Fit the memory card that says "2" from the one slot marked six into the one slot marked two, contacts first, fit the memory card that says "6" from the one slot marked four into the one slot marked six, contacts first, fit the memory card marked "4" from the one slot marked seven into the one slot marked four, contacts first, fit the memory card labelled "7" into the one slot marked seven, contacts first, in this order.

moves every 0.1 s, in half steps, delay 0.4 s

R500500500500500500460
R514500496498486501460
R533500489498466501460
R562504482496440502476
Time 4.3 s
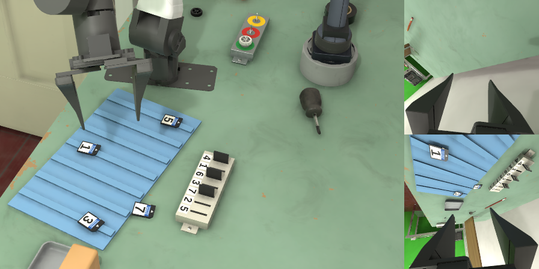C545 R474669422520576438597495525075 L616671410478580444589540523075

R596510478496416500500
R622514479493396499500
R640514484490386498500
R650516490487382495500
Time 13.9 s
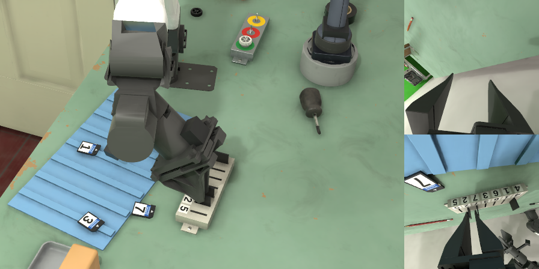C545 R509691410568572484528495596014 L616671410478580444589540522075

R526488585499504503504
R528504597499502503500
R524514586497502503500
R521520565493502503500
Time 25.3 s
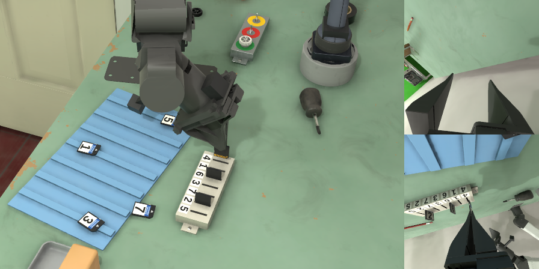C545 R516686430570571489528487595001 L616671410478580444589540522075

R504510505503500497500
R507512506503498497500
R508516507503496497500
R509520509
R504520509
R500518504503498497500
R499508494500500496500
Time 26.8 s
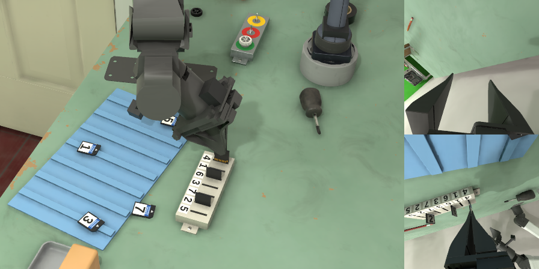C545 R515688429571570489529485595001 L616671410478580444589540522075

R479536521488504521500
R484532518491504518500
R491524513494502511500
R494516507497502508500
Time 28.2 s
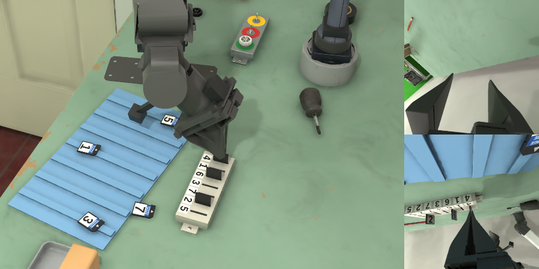C545 R516690429568570482528498596008 L616671410478580444589540522075

R495472513512508501500
R488456512518518501500
R483446506527534501500
R477450498541552503500
R468464497557570504500
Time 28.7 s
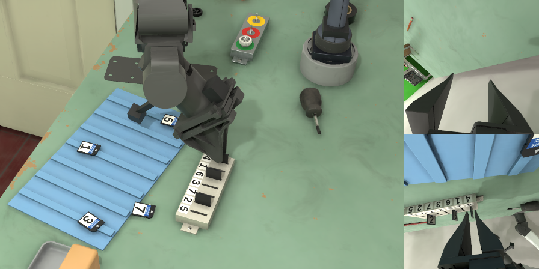C545 R515691430568571481528498596014 L616671410478580444589540522075

R463478502571584505500
R461488502579596505517
R463492502584604505500
R466488498582610506500
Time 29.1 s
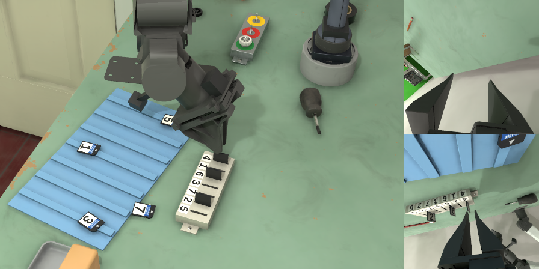C545 R514686430567572482535491593014 L616671410478580444589540522075

R468484493580614507500
R468482488579616508500
R469484481579618508500
R469486477576620507500
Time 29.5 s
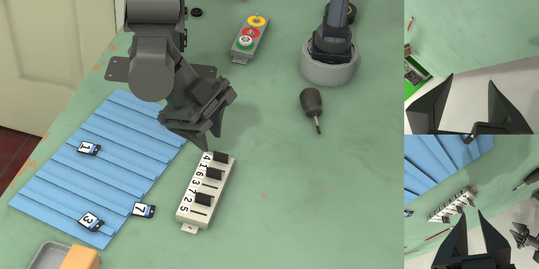C545 R510684430560578481563469572031 L616671410478580444589540522075

R471488471574622508500
R471490467570622509500
R470492463569624510500
R465494457565624512500
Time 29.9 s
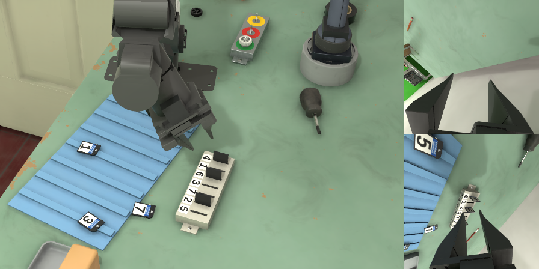C545 R507682428551584482585455526031 L616671410478580444589540522075

R458496453563626513500
R453498451561626513500
R447500447560628514500
R443502447556628516500
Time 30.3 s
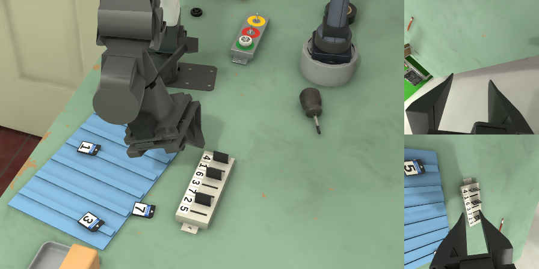C545 R503680424541590486585457471031 L616671410478580444589540522075

R438504447554626517500
R435508446547620516500
R433514445540610515500
R440526446531594510500
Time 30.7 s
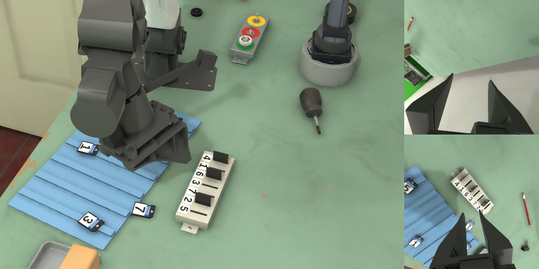C545 R499680418531594490561472426031 L616671410478580444589540522075

R453544456522574501500
R470560470515552495500
R482568484511532490500
R491568495508518490500
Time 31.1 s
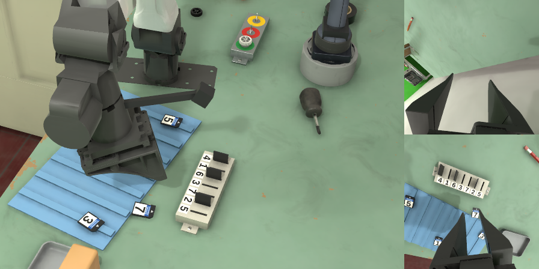C545 R491680411523597496519492402031 L616671410478580444589540522075

R497562508
R502548510507506490500
hold
hold
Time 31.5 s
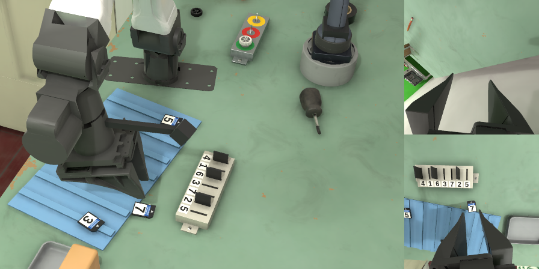C545 R486685406521598499491501400031 L616671410478580444589540522075

hold
hold
R502512504
hold
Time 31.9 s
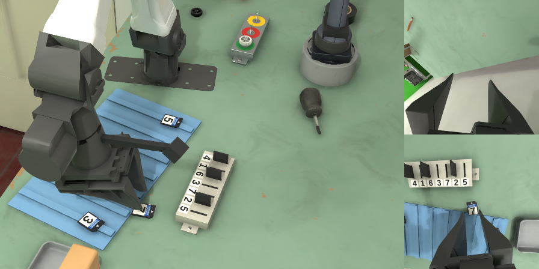C545 R485691408524597501488504401031 L616671410478580444589540522075

hold
R503516503500502491500
R506520499498502486500
R504530500499502483500
R503538503501502482500
R505540506
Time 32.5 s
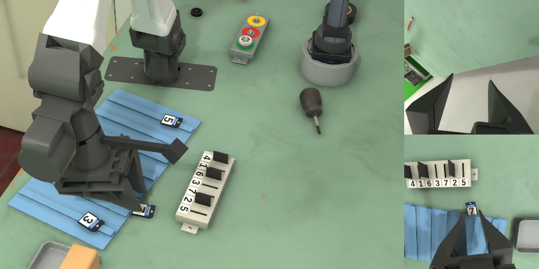C545 R485692407524597500488503401031 L616671410478580444589540522075

R506538508
R506530508503498492500
R504522505
hold
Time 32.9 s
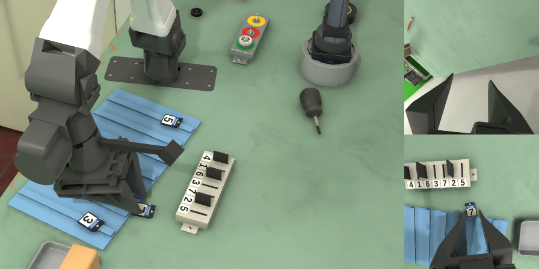C545 R485693407528596499486503401031 L616671410478580444589540522075

hold
hold
R503518505503498497497
hold
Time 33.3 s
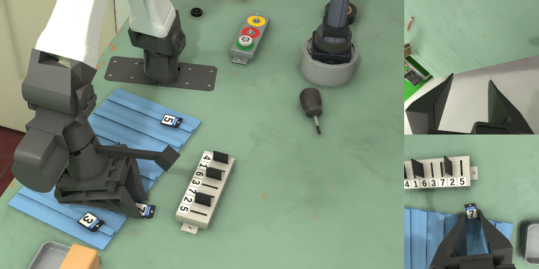C545 R485696407531595499486504401031 L616671410478580444589540522075

R502518504504500498497
hold
R503520501502500499497
hold
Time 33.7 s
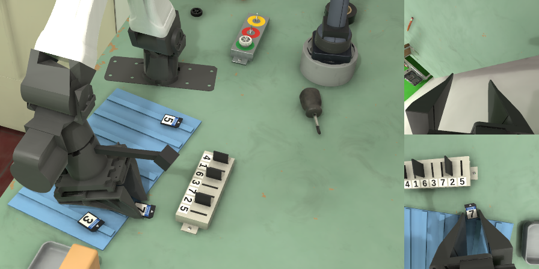C545 R486696407532595500486504401028 L616671410478580444589540522075

R503520501502500499497
hold
R500520500
hold
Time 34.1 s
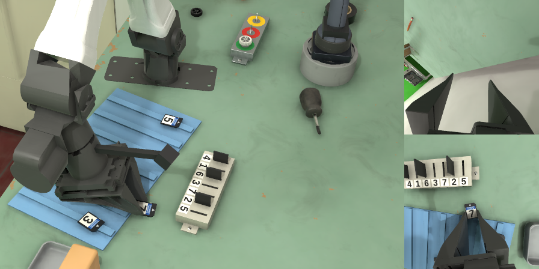C545 R486696408532595500487505401023 L616671410478580444589540522075

hold
R497496503503500501490
R496474506503498501490
R494458507503494505490
R494442505499486512500
R487432491490472522500
R485428476479458532500
R491430456469440543500
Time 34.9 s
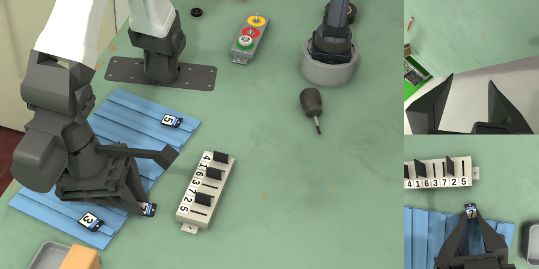C545 R486696408532595500487505401023 L616671410478580444589540522075

R496436438462426551500
R498434428459416559500
R497430422455412565500
R500420414452414568500
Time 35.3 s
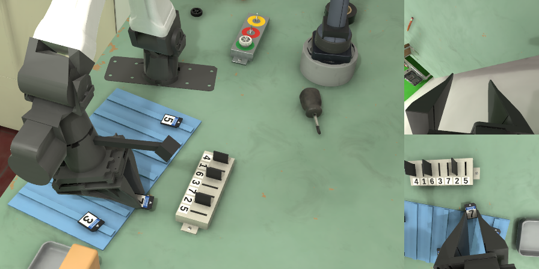C545 R485690407528596501492504400023 L616671410478580444589540522075

R505416412447416571500
R522426428447418571500
R540442453447420571500
R558462491447424571500
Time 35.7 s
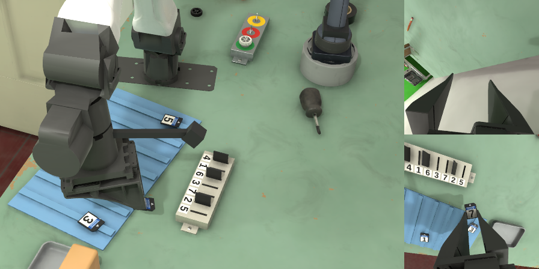C545 R487684400510599493524491403023 L616671410478580444589540522075

R571482529449426570500
R574502565449430566500
R572510579449434561500
R559512579448442550500
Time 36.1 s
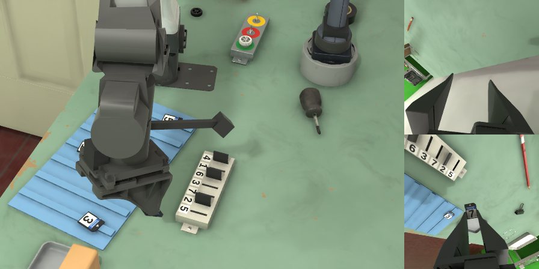C545 R491676391490596473559484421023 L616671410478580444589540522075

R546514571450452541500
R527518549459466530500
R512522530468480521500
R501520511476490515500
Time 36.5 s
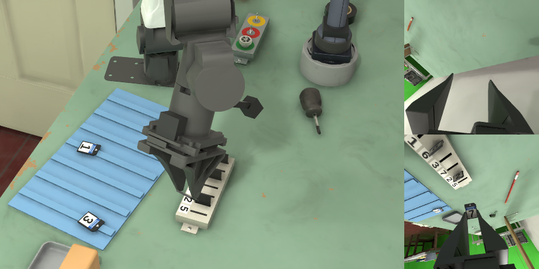C545 R503676399480585451586491450023 L616671410478580444589540522075

R494516501
R494506496
hold
R499494494490500502500
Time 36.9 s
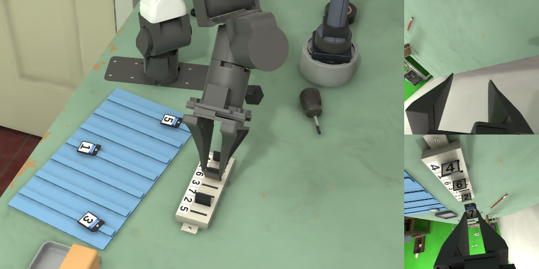C545 R510681411481573434596498471023 L616671410478580444589540522075

hold
hold
hold
R496498500
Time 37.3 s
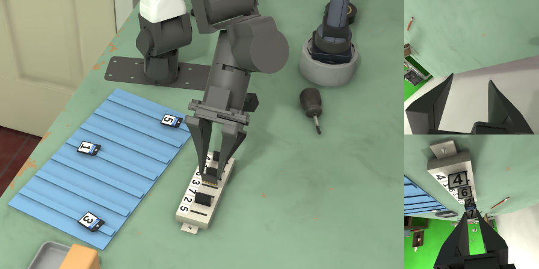C545 R509684412480570431596501472023 L616671410478580444589540522075

hold
hold
R497512499499500498500
R498524496502502495500
R497534497505504496500
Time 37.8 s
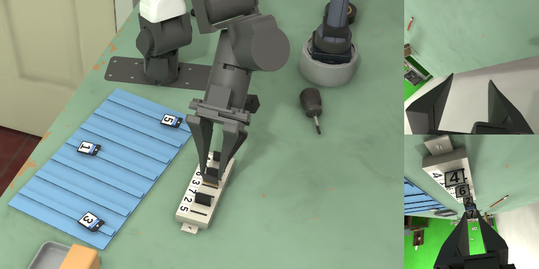C545 R510683412480568430596500472023 L616671410478580444589540522075

R496540500
R496544502507502497500
R496542506
R498536505505500497500
R497532503504498500500
R498526501
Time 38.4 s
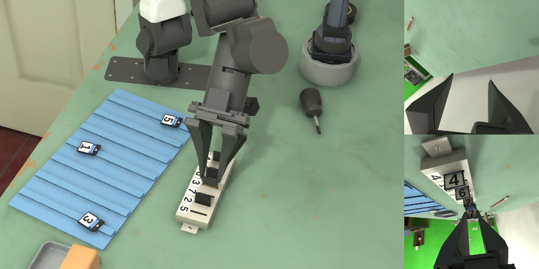C545 R509685411479568430596499471023 L616671410478580444589540522075

R498524496
R496522495
R494520496
R492516502502498499500
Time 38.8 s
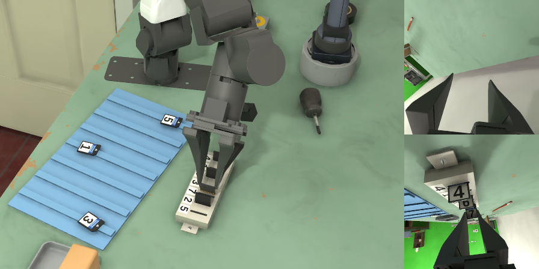C545 R509689412479570432596500471023 L616671410478580444589540522075

R489514505
R489514510500502500500
R490514511
R491514513499502503500
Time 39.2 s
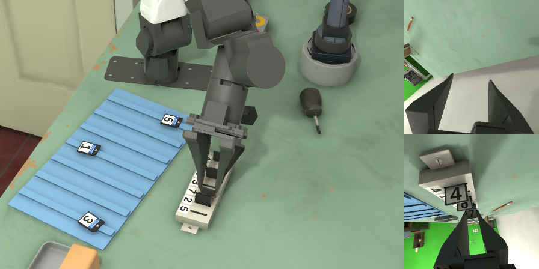C545 R509689411479570431596500471023 L616671410478580444589540522075

hold
hold
hold
hold
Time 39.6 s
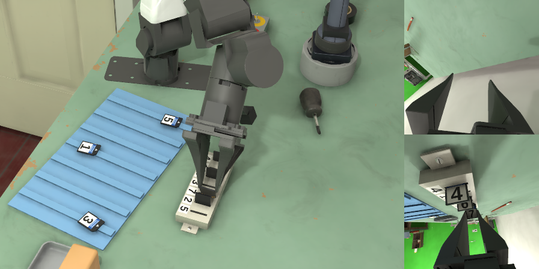C545 R509689411480569431596499472023 L616671410478580444589540522075

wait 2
R482520519508504507509
R478526528512504512500
R477526535513506514500
R475524540511506515509
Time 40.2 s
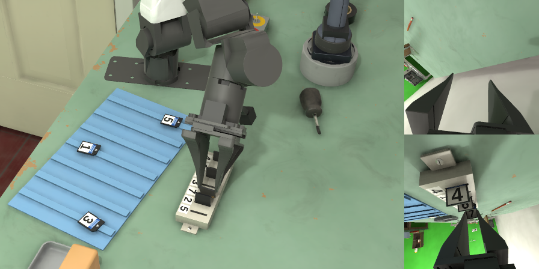C545 R509689411481569430596499472023 L616671410478580444589540522075

R475524542509506514500
R477526541508504512500
R479524536505504511500
R482522533504502509509
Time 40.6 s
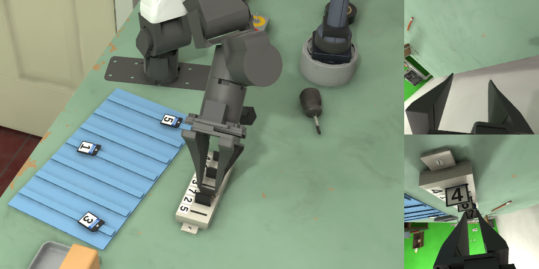C545 R509689411480569430596499472023 L616671410478580444589540522075

R483528530507502510500
R482534528
R485538529
R488540526510500508500
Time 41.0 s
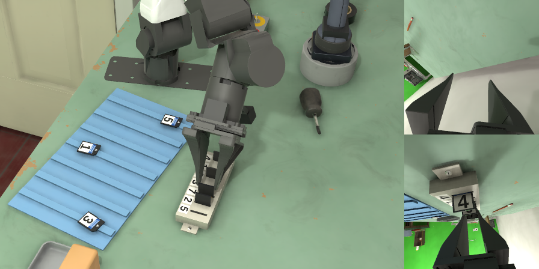C545 R509691414479569430596501471024 L616671410478580444589540522075

R490534520510500507500
R492528512507500506500
R493520508503502503500
R495514503501502502500
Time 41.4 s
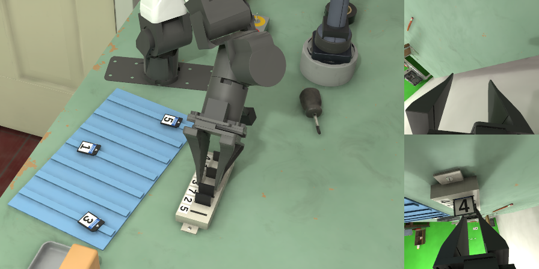C545 R509692414478567429596501471024 L616671410478580444589540522075

R495512503
hold
hold
R497512503501500502510
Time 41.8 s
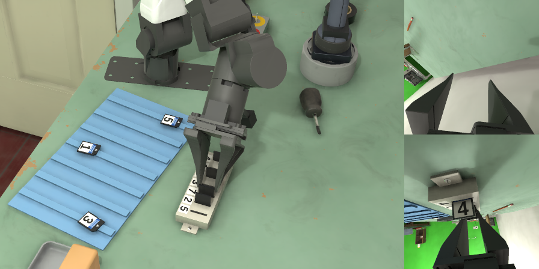C545 R509692413478567429596501471024 L616671410478580444589540522075

hold
hold
hold
R495504504503502501500
R496490506504502500500
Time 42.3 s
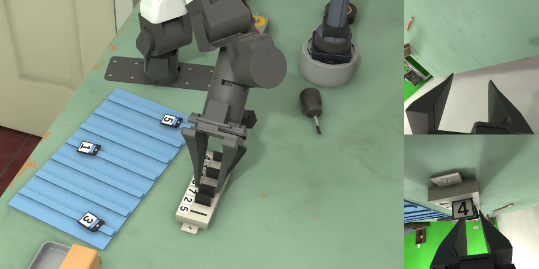C545 R509692413477566429595501470033 L616671410478580444589540522075

R495478509508502498500
R492464515511502499500
R490442520509502500500
R489420525505502502500
R487404530502502504500
R489392534498502501500
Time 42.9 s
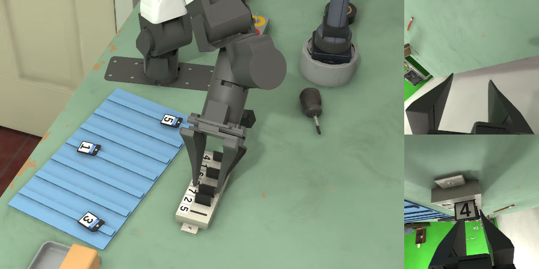C545 R508693414477567430595502470034 L616671410478580444589540522075

R489392534496502500500
R489404529493502499500
R488426526
R487454519496504502500
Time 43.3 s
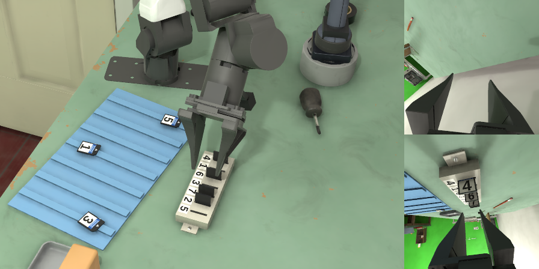C545 R508683416477568430595502470034 L616671410478580444589540522075

hold
hold
hold
hold
